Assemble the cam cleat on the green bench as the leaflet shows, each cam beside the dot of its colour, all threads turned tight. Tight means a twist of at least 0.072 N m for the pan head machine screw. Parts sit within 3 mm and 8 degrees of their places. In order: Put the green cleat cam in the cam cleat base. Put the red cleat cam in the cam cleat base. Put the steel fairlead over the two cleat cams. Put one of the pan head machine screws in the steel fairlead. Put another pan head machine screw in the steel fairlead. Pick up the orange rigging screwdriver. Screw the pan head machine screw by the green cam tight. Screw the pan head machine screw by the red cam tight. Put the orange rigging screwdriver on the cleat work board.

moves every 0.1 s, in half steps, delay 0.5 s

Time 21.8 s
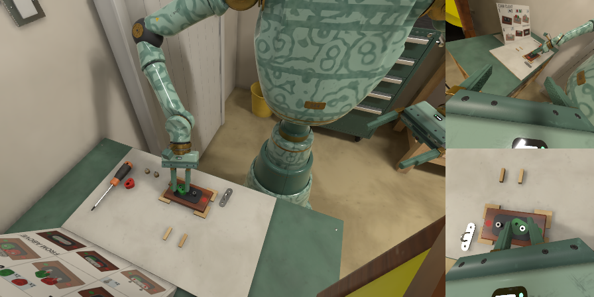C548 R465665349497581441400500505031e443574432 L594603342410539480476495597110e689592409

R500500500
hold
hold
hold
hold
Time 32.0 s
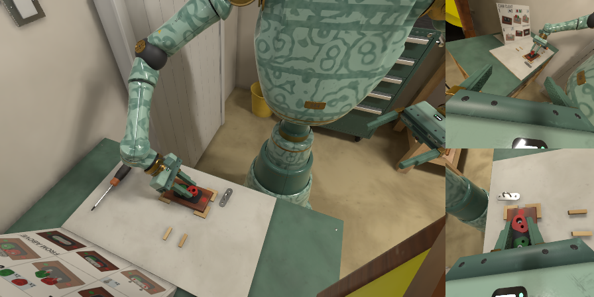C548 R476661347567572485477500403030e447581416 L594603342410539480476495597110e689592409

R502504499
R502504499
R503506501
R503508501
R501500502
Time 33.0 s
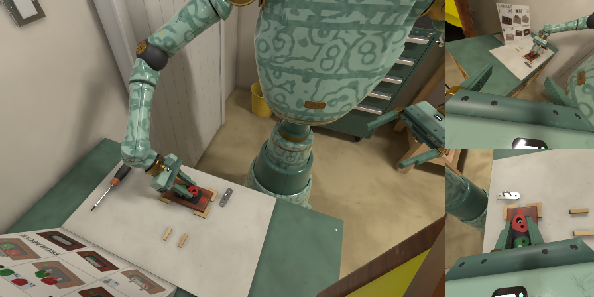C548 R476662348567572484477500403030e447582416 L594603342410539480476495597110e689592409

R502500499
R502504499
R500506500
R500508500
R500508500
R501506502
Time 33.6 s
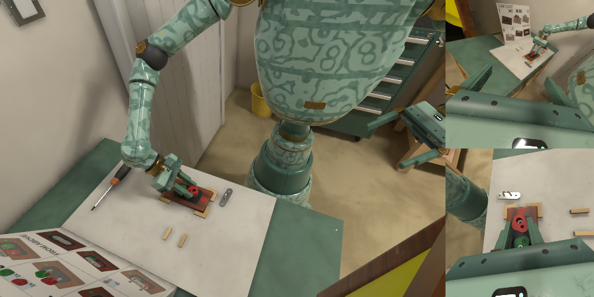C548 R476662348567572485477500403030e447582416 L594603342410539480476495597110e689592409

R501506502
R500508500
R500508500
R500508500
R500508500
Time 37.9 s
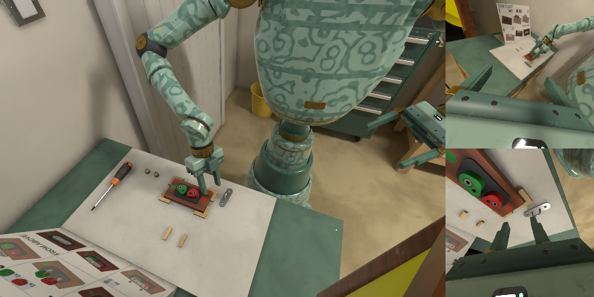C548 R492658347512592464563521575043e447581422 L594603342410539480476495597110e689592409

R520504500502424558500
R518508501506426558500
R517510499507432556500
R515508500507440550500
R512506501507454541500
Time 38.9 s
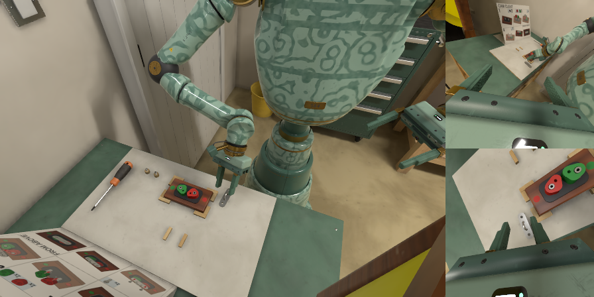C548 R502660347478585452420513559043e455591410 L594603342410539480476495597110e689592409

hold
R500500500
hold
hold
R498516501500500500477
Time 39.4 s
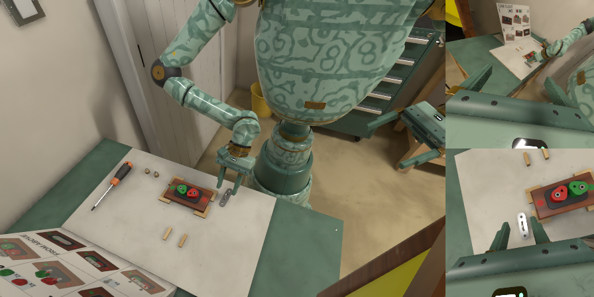C548 R503660347474583451411500546043e457592408 L594603342410539480476495597110e689592409

R495530502500502500500
R497536503
R499536503
R498528501
R499520503
R501510502
hold
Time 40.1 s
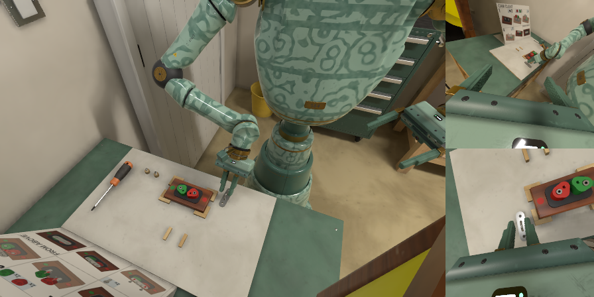C548 R502665347474583451412500547020e458593408 L594603342410539480476495597110e689592409

R500500500
R500500500500500500479
hold
hold
hold
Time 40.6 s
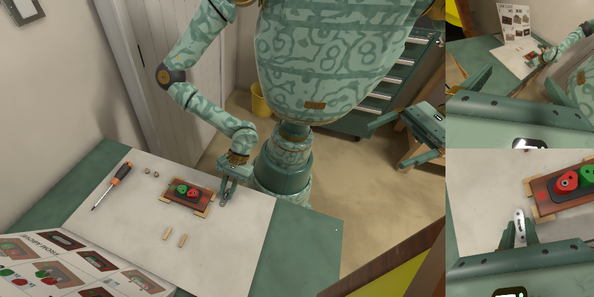C548 R502671348474583451412500547020e460595408 L594603342410539480476495597110e689592409

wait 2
R500476500
R497454499500504500500
R487446499504522494500
R473450499509544490500
R460460498510562489500
R455472498510574489500e515510489
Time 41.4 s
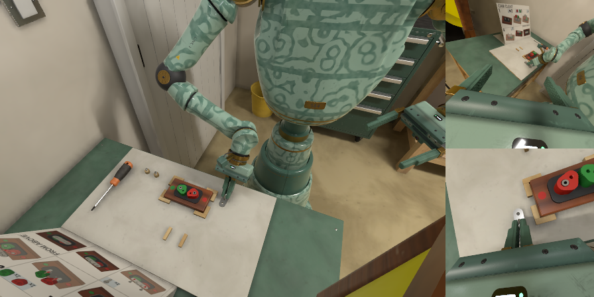C548 R502671348474583451412500547004e460595408 L594603342410539480476495597110e689592409

R452486500510580493500
R452496500508582499500
R452500502506584504500
R454500501504582509500
R458500499503576516500
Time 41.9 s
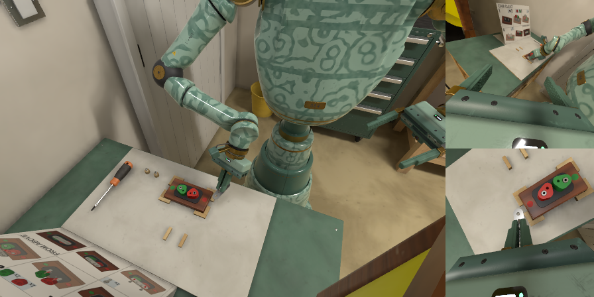C548 R497658347467587464429502570004e458593409 L594603342410539480476495597110e689592409

R462502499502566519500
R471502500500550515500
R478502501499536512500
R489500500499518507500
hold
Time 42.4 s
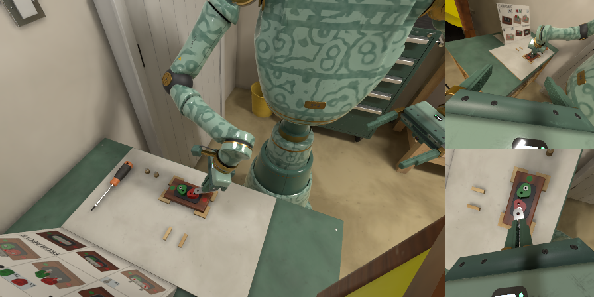C548 R483657347453588504504497600004e469600403 L594603342410539480476495597110e689592409

hold
hold
hold
hold
R499500503500502500500
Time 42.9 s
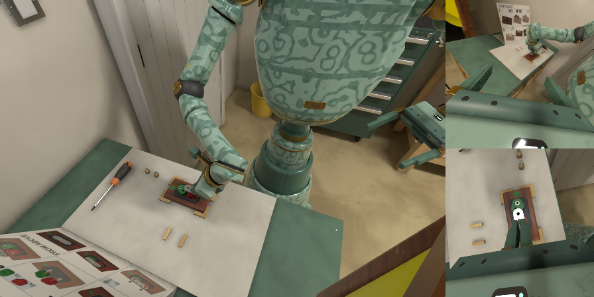C548 R477658347449583522538499593004e474603400 L594603342410539480476495597110e689592409

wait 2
R500498500
hold
R498500501
R489502505
R477504512
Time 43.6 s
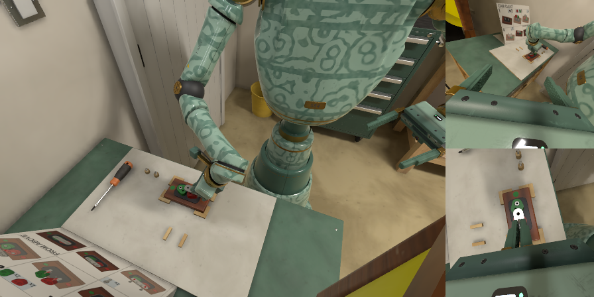C548 R477657347449583522539499592004e474603400 L594603342410539480476495597110e689592409

R472506515502498499500
R472508515
R480510509
R491512504
hold
R500502500
hold
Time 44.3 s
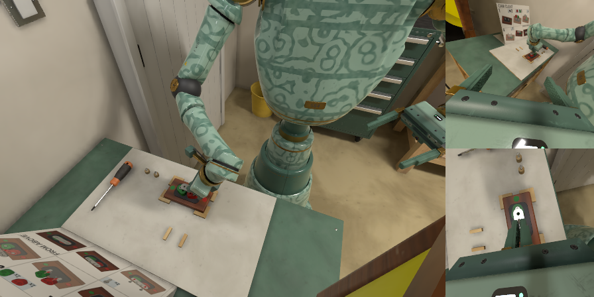C548 R473659349449583522538499592004e471601402 L594603342410539480476495597110e689592409

hold
hold
R498500501
R497502499
R500504500
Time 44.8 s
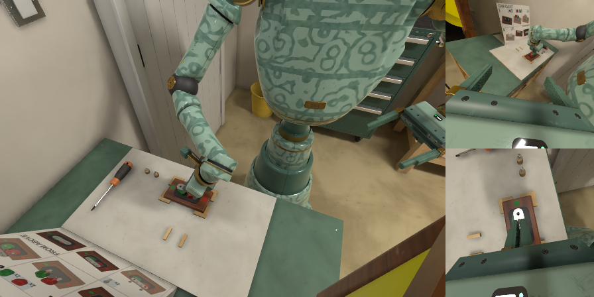C548 R470661350449583522538499592004e469601403 L594603342410539480476495597110e689592409

R500504500
R500500500
hold
hold
hold
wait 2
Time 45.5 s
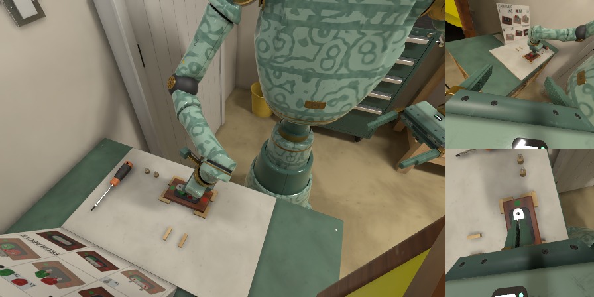C548 R469661350449583522538499593004e469600403 L594603342410539480476495597110e689592409

R501500502500500500519
hold
hold
hold
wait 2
R500476500498502501500
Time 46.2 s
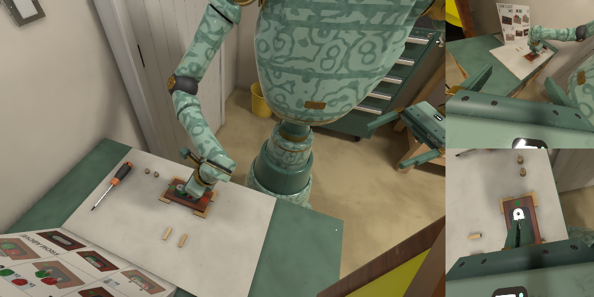C548 R469661350449583522538499593012e469600403 L594603342410539480476495597110e689592409

R495456502493506499500
R473462519482522493500
R451476537469544485500
R433490547462560478500
R424500551460568474500
R424502551464572472500e448444594
R425504549467572471500e463448589
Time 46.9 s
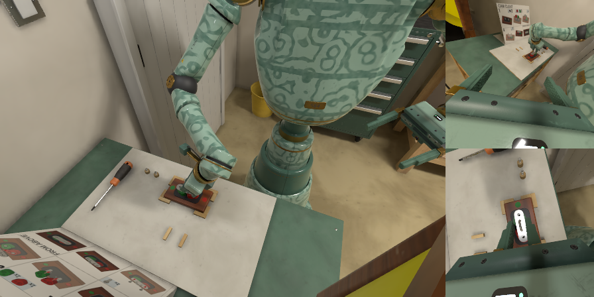C548 R469657350450584521540501592023e468600404 L594603342410539480476495597110e689592409

R436520542473564475500
R447538534481552478500
R463544525488538483500
R477540517493524490500
R489524509498510495500
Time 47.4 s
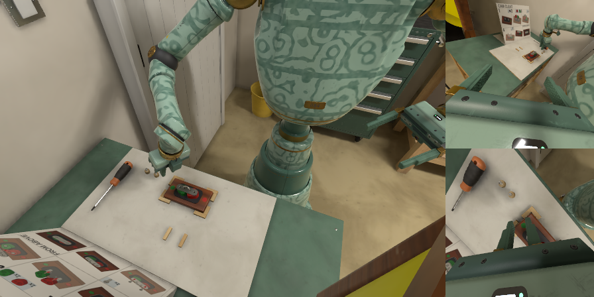C548 R450654364481598510587512548023e450585431 L594603342410539480476495597110e689592409

R497508503499502498500
hold
hold
hold
hold
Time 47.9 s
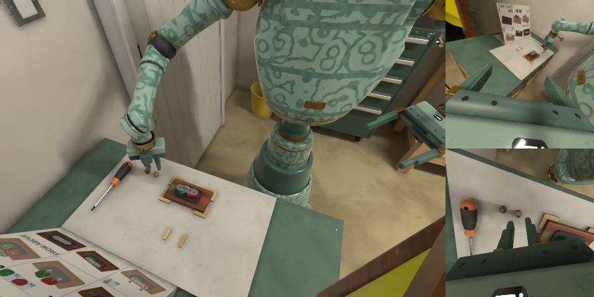C548 R439663371499600501599501512023e451585438 L594603342410539480476495597110e689592409

hold
R502514499
R504528498
R502528499
R500520500
R500510500
hold
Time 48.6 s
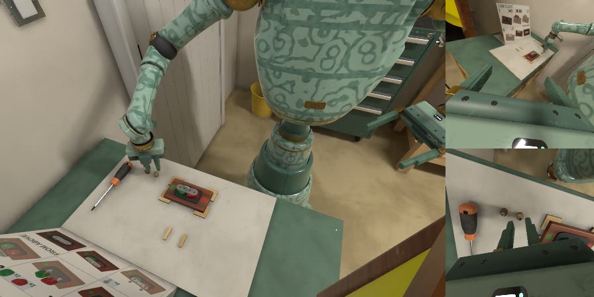C548 R439665371500600500599500511023e452586438 L594603342410539480476495597110e689592409

hold
R501500502500500500476
hold
hold
hold
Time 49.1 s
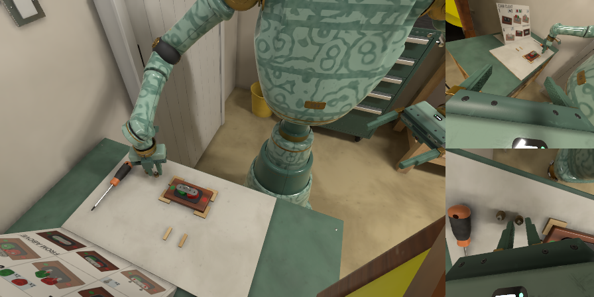C548 R439670371500600500599500511023e454589436 L594603342410539480476495597110e689592409

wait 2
R500476500
R504450498500498500500
R517430488500486500500e477470508
R534424478500472500500e478470499
R560438462502452499500e485484481
R581462451501436497500
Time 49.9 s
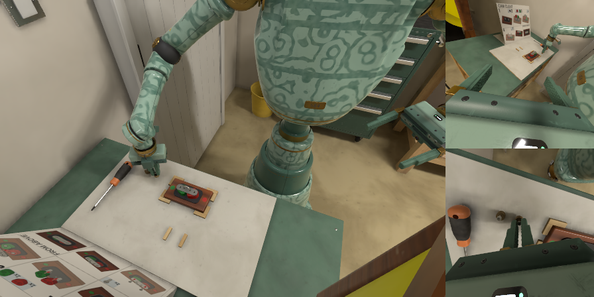C548 R439670371500600500599500511008e454589436 L594603342410539480476495597110e689592409

R593484443501426497500
R598496439501422497500
R593502443500424500500e532544440
R583504450500432500500e535542447
R564510463499450498500
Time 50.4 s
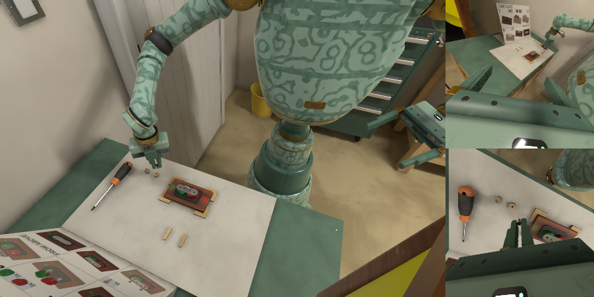C548 R449653365499600500593501538008e449583434 L594602342410539480476495597110e689592409

R543512474499466498500
R522508486498482501500
hold
R500500500499500498500
hold
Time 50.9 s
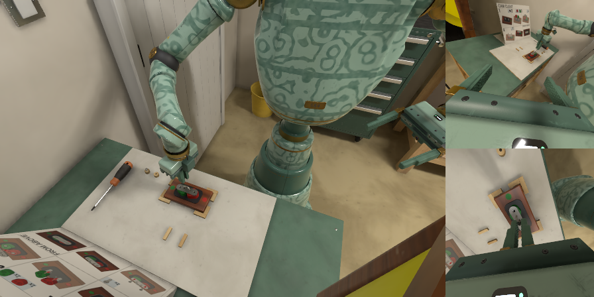C548 R471652351499600501553500585008e455591421 L594603342410539480476495597110e689592409

hold
hold
hold
hold
R497510503
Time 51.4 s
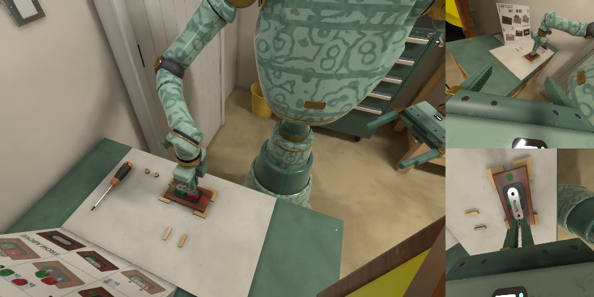C548 R477654348500600500538500592008e458594417 L594603342410539480476495597110e689592409

R495518504
R499518503
R504514498
R504508498
R500502500
hold
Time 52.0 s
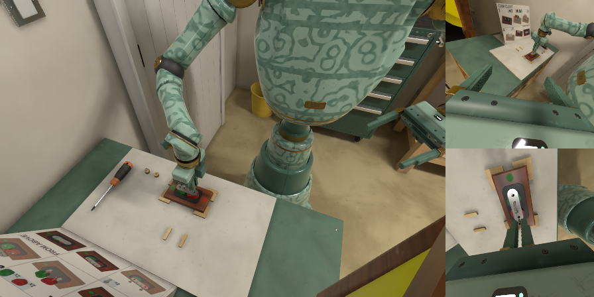C548 R476656348500600500538500592008e458594418 L594603342410539480476495597110e689592409

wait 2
R499500498
R498502496
R499504498
R502504499
R502506499
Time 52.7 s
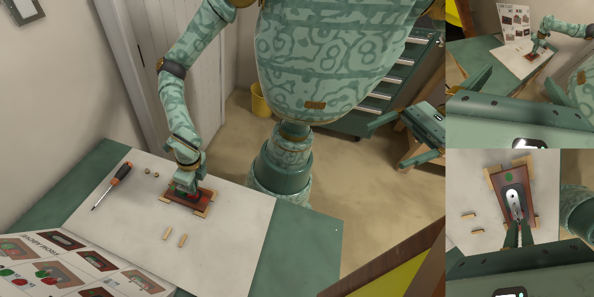C548 R477658348500600500538500592008e459595418 L594603342410539480476495597110e689592409

R502506499
R500504500
R500504500
R501506502
R498508501
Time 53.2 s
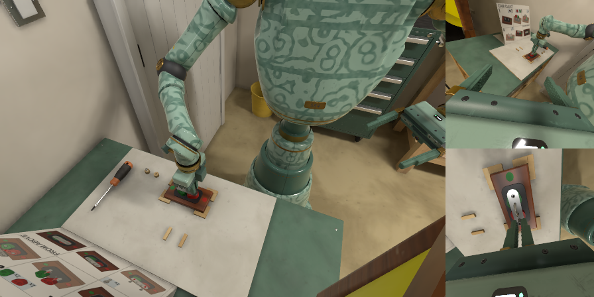C548 R477659347500600500539500592008e460596417 L594603342410539480476495597110e689592409

R498508501
R500508500
R500508500
R498508501
R500500500
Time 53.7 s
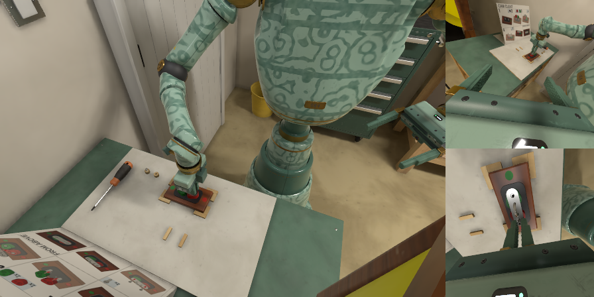C548 R477661347500600500538500592008e460596417 L594603342410539480476495597110e689592409

hold
hold
hold
hold
hold
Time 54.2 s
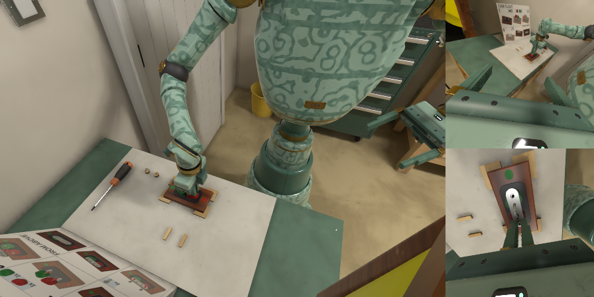C548 R477662347500600500539500592008e461597417 L594602342410539480476495597110e689592409

R500500500500500500510
hold
hold
R499498503
hold
hold
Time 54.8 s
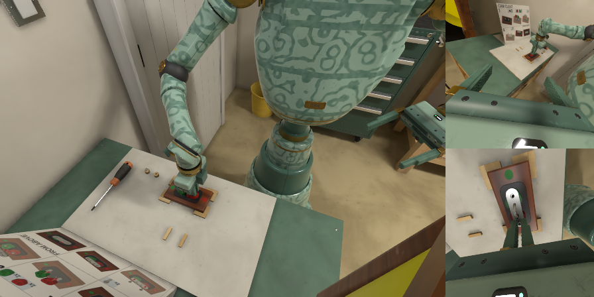C548 R477662347500600500539500592012e461597417 L594603342410539480476495597110e689592409

R500496500
R500478500
R495458502500508500500
R469460518500536500500
R441472535500566500506
R423486548500588500500e470468551
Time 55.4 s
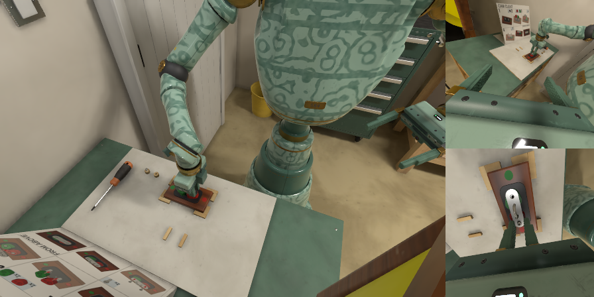C548 R477662347500600500539500592018e461597417 L594603342410539480476495597110e689592409

R412496553500600500500e475468557
R408500554500604500500e479468555
R406498555501606502500e481468550
R408498554501604502500e485470546
R412504553500602500500e492476541
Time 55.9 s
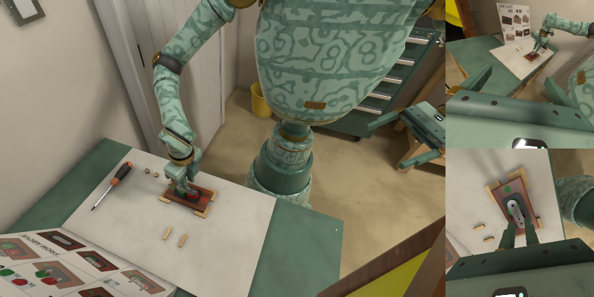C548 R468654352500600500568500574024e453590425 L594603342410539480476495597110e689592409

R425522547500588500500e502494530
R438540538501570502500e511512515
R457544526501548502500e515520504
R474540516501530502500
R488524508499514503500
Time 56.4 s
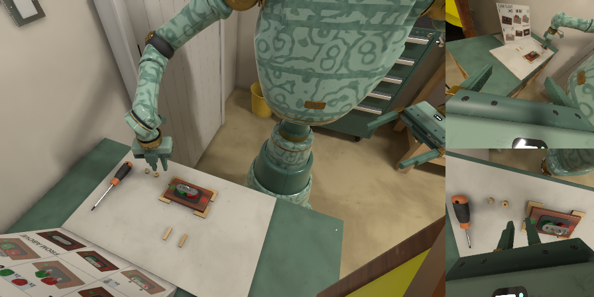C548 R445654366500600500600500494024e449583436 L594603342410539480476495597110e689592409

hold
hold
hold
hold
hold
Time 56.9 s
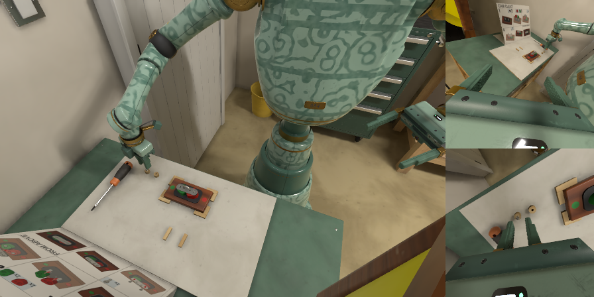C548 R431663375501600501579500439024e452585440 L594603342410539480476495597110e689592409

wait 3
R499514498
R497526499
R497526499
R500520500500500500500
R501512502
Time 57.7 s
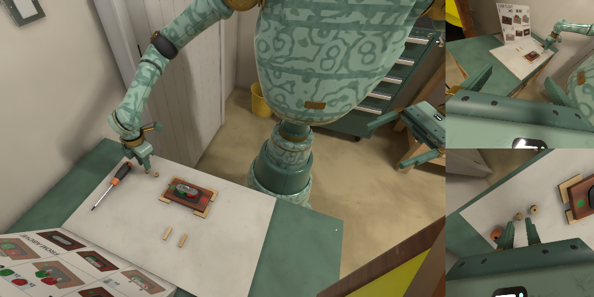C548 R430664375499600500578500438024e452585440 L594603342410539480476495597110e689592409

hold
hold
R500498500500500500476
hold
hold
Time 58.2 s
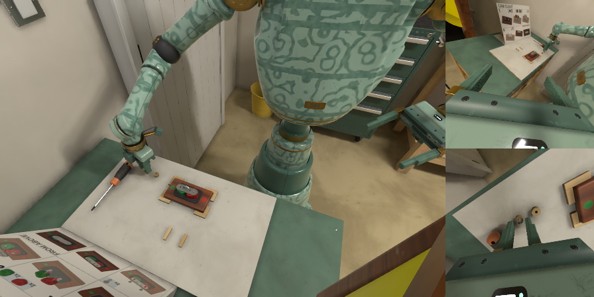C548 R430670375500600500578500437024e454589438 L594603342410539480476495597110e689592409

hold
R500500500
hold
hold
R502478499
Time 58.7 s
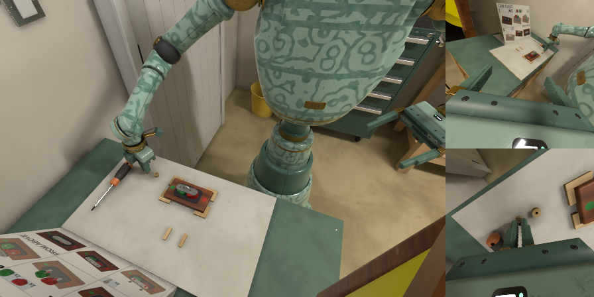C548 R430670375500600500578500437008e454588438 L594603342410539480476495597110e689592409

R504454498500502500500
R516432491500514500500
R530424480500528500500
R553438466500544500500
R574460454501560497500e499508474
R587482446499574498500e513528461
R594496441500578500500e523540453
R588502443500574500500e526544451
